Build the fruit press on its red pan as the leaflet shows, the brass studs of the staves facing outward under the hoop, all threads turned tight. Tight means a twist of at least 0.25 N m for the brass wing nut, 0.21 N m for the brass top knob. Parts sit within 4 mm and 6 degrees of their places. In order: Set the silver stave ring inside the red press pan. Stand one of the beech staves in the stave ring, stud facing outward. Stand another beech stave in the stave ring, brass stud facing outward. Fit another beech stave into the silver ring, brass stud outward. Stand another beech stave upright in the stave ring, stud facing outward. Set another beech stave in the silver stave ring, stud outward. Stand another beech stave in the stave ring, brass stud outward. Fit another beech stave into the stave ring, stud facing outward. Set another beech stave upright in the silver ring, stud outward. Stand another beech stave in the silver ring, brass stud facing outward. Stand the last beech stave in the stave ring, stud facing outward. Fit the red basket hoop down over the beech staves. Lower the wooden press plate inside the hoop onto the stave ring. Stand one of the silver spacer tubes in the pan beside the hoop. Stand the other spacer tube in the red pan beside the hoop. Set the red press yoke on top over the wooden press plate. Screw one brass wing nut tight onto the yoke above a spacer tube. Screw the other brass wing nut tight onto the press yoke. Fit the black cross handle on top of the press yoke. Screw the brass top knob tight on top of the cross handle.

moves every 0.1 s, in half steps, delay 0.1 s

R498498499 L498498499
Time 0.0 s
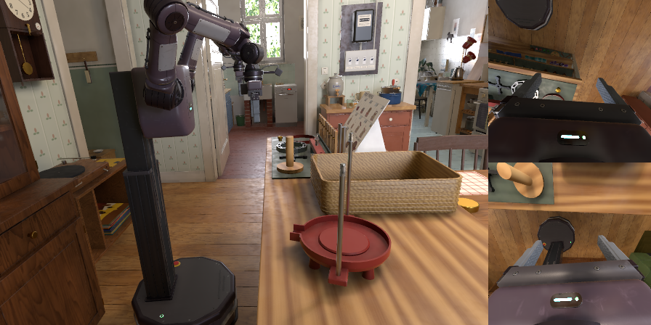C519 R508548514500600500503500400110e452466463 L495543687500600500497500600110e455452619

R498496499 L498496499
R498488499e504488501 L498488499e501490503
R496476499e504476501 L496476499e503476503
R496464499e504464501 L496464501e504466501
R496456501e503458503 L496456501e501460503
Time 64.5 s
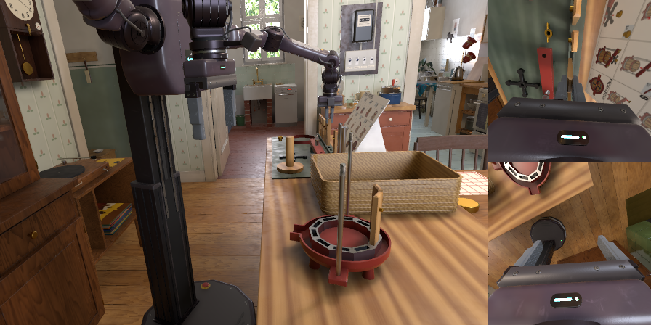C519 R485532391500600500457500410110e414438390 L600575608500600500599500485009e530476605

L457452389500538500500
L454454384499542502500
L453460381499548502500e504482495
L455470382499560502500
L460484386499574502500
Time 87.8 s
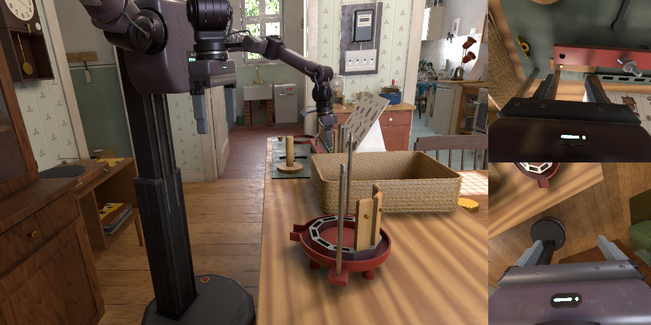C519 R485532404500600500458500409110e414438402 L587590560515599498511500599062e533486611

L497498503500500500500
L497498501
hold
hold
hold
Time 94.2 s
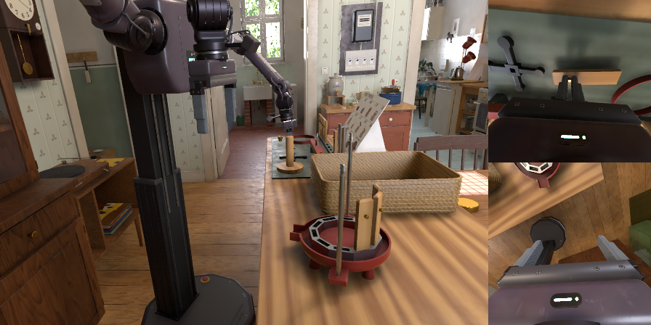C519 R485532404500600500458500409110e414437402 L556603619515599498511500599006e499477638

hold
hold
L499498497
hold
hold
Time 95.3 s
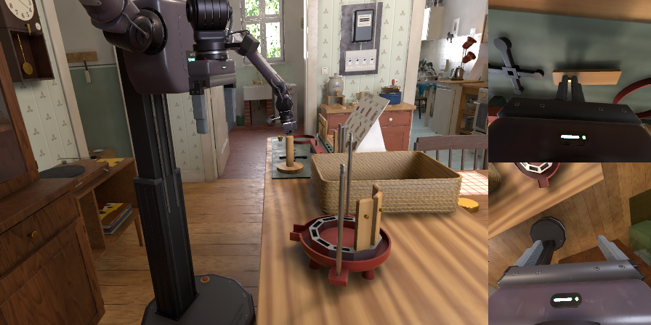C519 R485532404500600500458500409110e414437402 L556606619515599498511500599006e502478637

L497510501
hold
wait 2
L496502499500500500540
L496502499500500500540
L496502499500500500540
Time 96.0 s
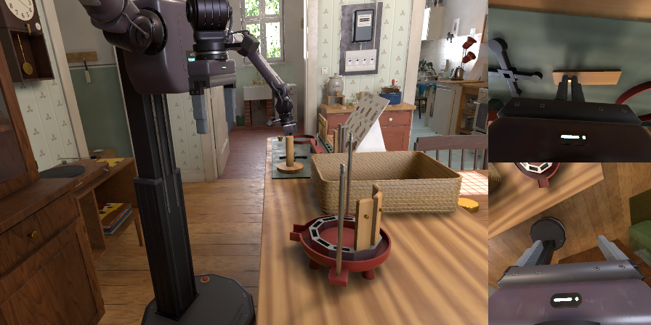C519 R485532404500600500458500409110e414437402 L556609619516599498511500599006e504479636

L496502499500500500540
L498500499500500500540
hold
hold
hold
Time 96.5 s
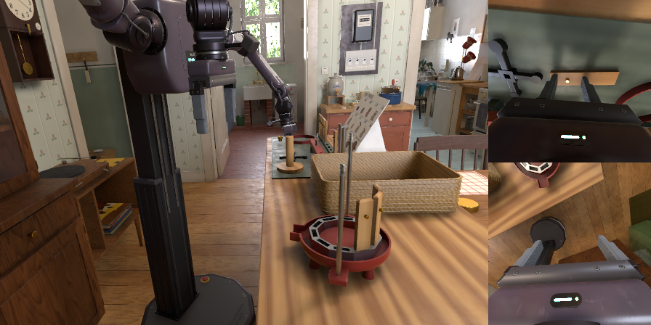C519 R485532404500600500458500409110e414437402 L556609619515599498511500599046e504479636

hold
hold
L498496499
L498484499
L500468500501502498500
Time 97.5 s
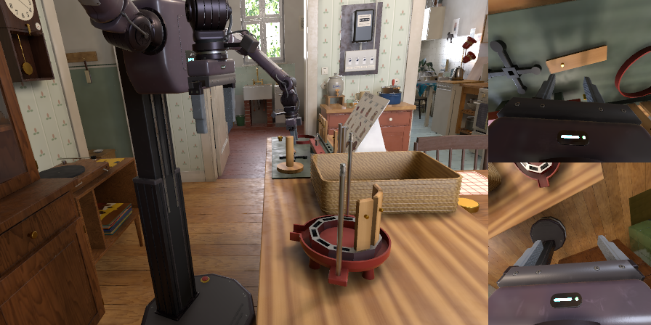C519 R485532404500600500458500409110e414437402 L562599619512599508537488592055e503478636

L538450501537578522500
L508450496537578528500
L479454495535576532500
L455472495532572535500
L441498492530566536500
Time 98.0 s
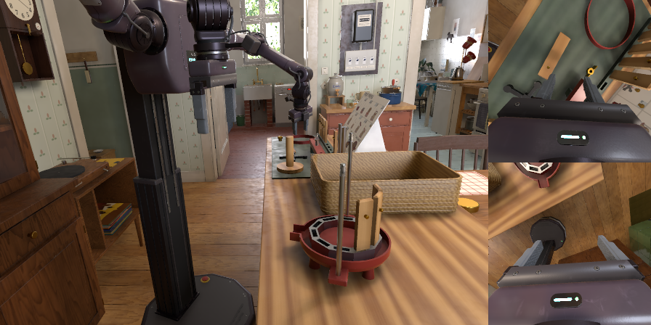C519 R485532404500600500458500409110e414438402 L564586619503593538594484530055e514480630

L449532495525552530500
L463558496517536523500
L480556497508518513500e537520467
L492542499e526512475
L497520501500500500500
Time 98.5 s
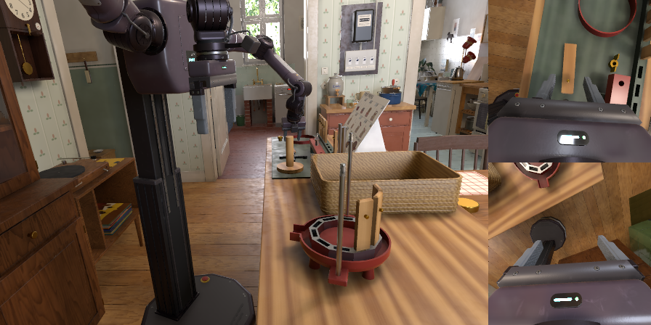C519 R485532404500600500458500409110e414438402 L556597617500587550600500500055e522484623

hold
L496498501
hold
L499502497
L498512495
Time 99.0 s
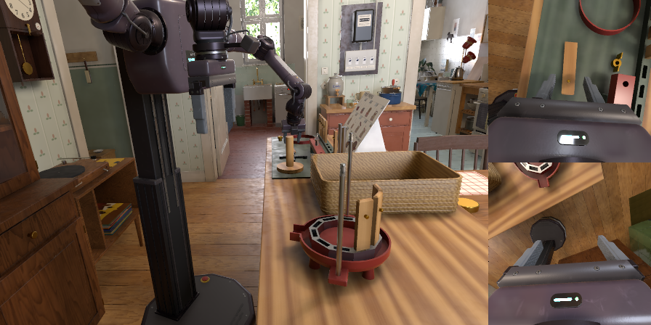C519 R485532404500600500458500409110e414438402 L556599618500587550600500500055e523485622

L496524492
L496534492500498500500
L496540494
L499534497
L498524499
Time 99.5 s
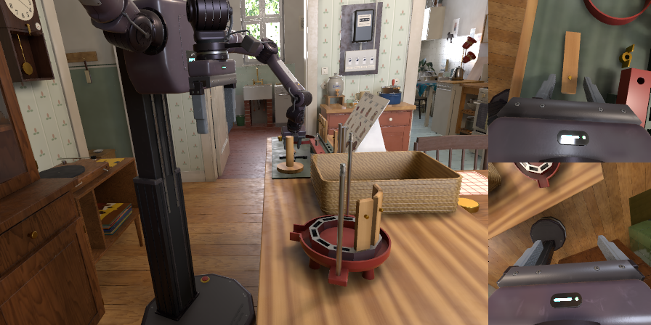C519 R485532404500600500458500409110e414438402 L556608616499587550600501501055e526489618

L498512499
hold
hold
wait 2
L498498499499500497460
L497498501501500498460
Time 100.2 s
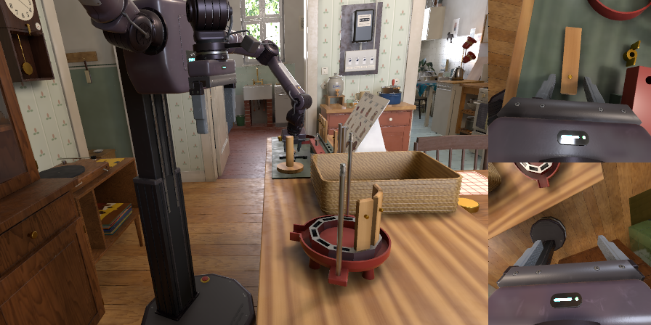C519 R485532404500600500458500409110e414438402 L556610616499587550600500501055e527491616

L497498501500500500460
hold
L498500499500500500460
L498500499500500500466
hold
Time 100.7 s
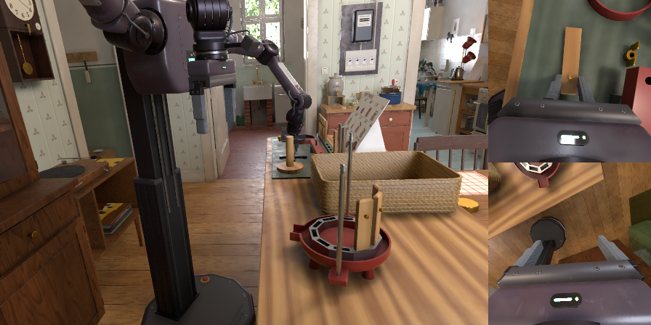C519 R485532404500600500458500409110e414438402 L556610616500587550600500501030e527490616

hold
L498490499
L500476500
L512460508494500500500
L532450518481500500500
L554446528468500499500
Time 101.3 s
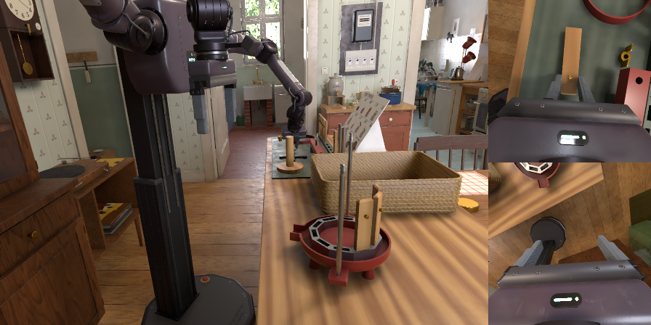C519 R485532404500600500458500409110e414438402 L558604617500589546600500501030e523485622

L573440539458500500500
L585434543451500500500
L586432543449500499500
L574436537449500499500
L553444525449500501500
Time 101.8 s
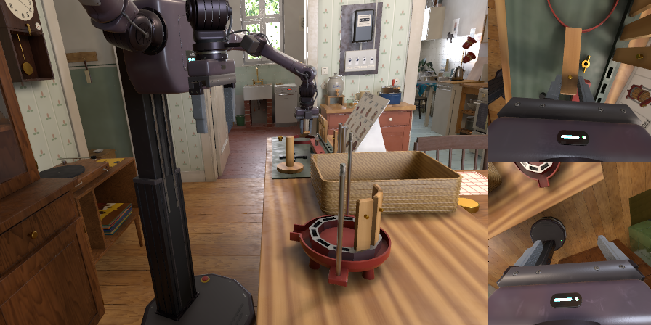C519 R485532404500600500458500409110e414438402 L578589626499600510600501501030e516480629

L539448516449500499500e542502464
L514452507448500498500e543502462
L489456496446500498500e532512469
L466464484444500497500
L432476465433500497500
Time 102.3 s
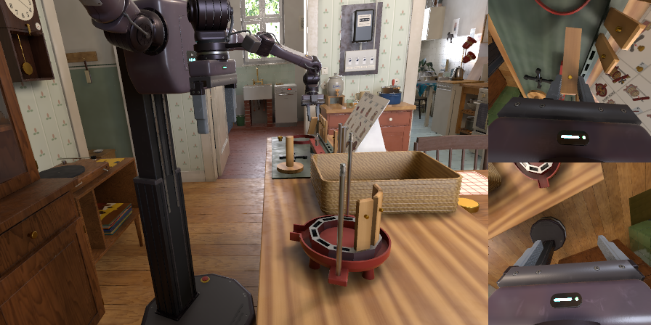C519 R485532404500600500458500409110e414438402 L586575630499592460600501500030e524481622

L406488454429500498500
L414500461443500499500
L439508470461500501500e467518522
L451514472468500501500e480528510
L465520479477500498500
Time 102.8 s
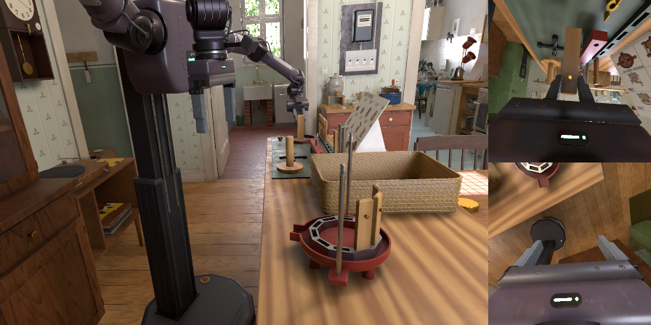C519 R484532404500600500458500409110e414438402 L567574622500559419600500499030e515486628

L479530488490500499500
L489524496497500501500
L492510499
L494500500
hold
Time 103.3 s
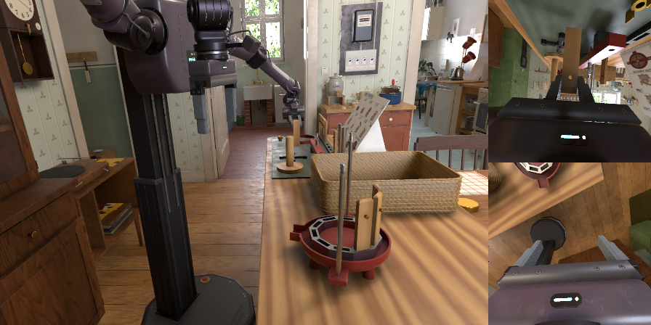C519 R485532404500600500458500409110e414437402 L562580619500549413600500500030e515494627

hold
hold
L498510499
L498520499
L498522499
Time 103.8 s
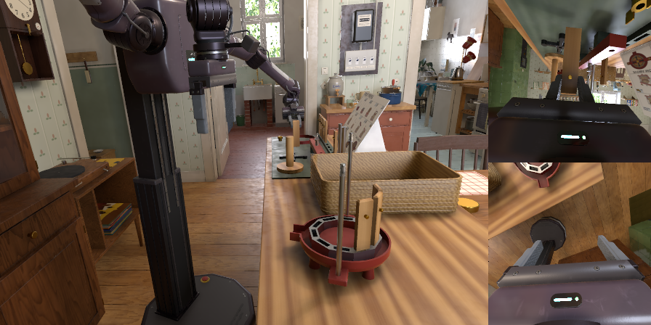C519 R485532404500600500458500409110e414437402 L562581619499550413600500499030e516496625

L498520499502500501500
L496516499
L496510499
L496504499
hold
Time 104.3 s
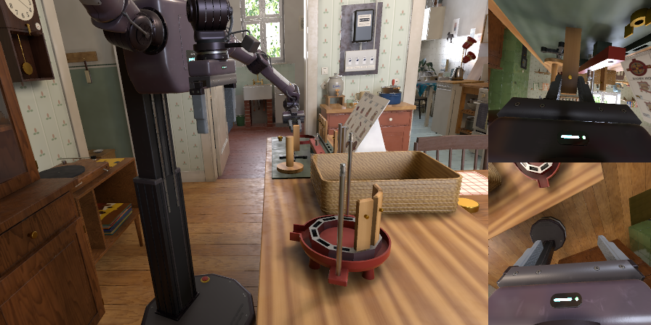C519 R485532404500600500458500409110e414437402 L562586619499550413600500499030e516500623

hold
L497504497500500500525
hold
hold
hold
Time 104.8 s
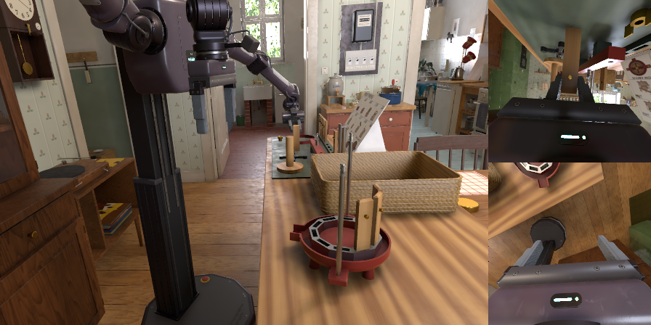C519 R485532404500600500458500409110e414437402 L562586619500549413600500500030e516500623

hold
hold
L497496501
hold
L496494499
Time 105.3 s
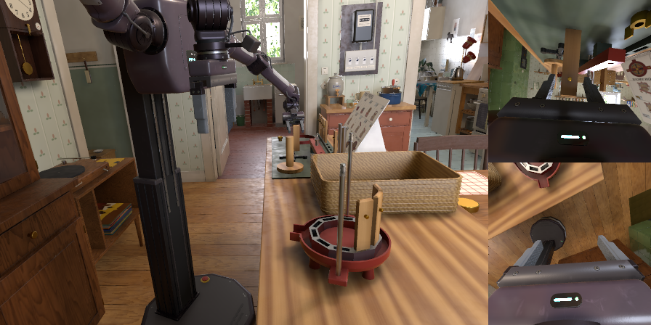C519 R485532404500600500458500409110e414437402 L562586619499550413600500500055e516501623

L497486497
L498474499
L498460499
L496454499
L496458499
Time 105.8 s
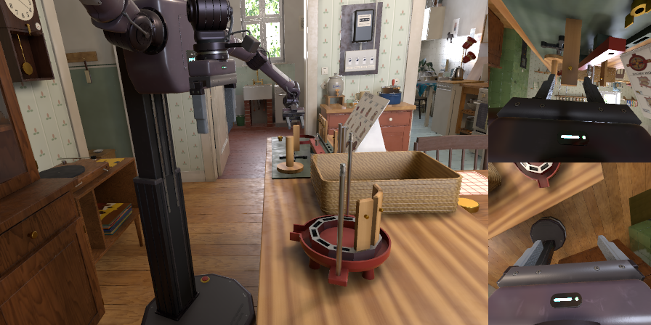C519 R485532404500600500458500409110e414437402 L562579619500550413600500500055e514493627

L496468499
L496482499
L496494499
hold
hold
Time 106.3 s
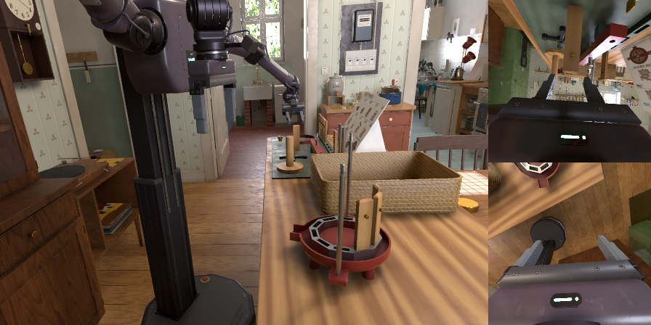C519 R485532404500600500458500409110e414437402 L562575619500550413600500500055e513489629

hold
hold
L494498498
hold
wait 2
L510492495503502499472
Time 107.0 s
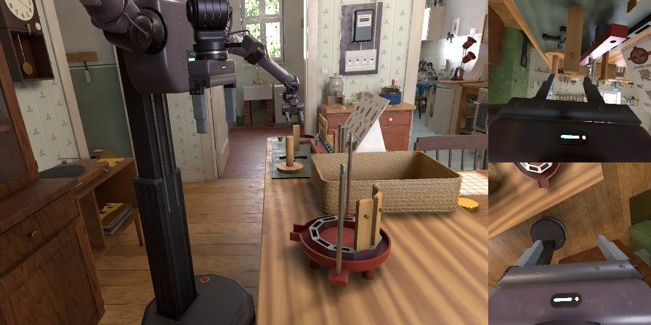C519 R485532404500600500458500409110e414437402 L562575619500550413600500500055e513489629

L527484489504504495500
L545482480510510482500e515484495
L561482473521520469500e524478487
L565488466531532456500e524476487
L562496463538544448500e516472491
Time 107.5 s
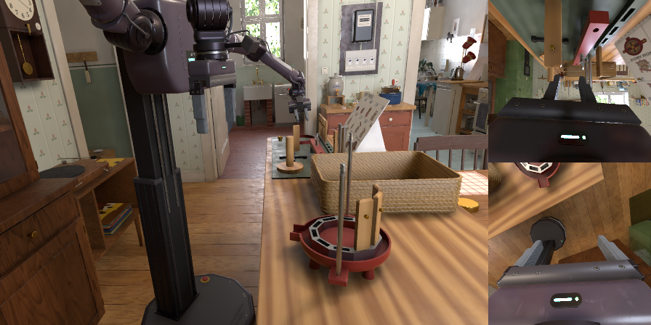C519 R485532404500600500458500409110e414437402 L572572616499557418599488490028e516485628

L549500462541552449500
L539500461541554451500
L530500462541558455500
L523500464542562460500
L517500459542564466500
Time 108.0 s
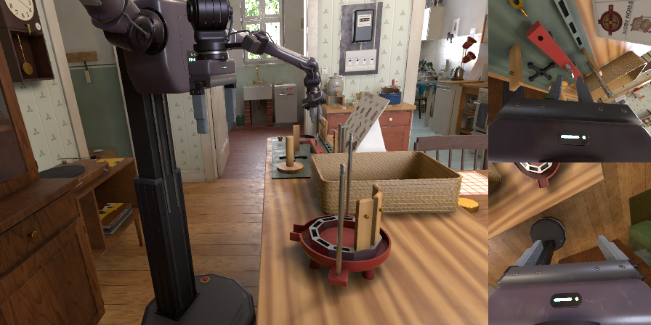C519 R485532404500600500458500409110e414438402 L585572605499584446567460437027e518478627

L506500458540566472500
L497496454540570478500
L489494454540570482500
L483492458536562487500
L477492462530552494500
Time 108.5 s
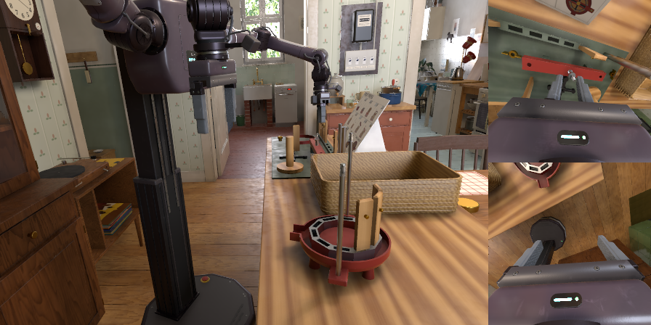C519 R485532404500600500458500409110e414437402 L587572593499598482502482402027e521475625

L477494469520536497500e520486480
L482496474511518498500
L488496485504508499500
hold
hold
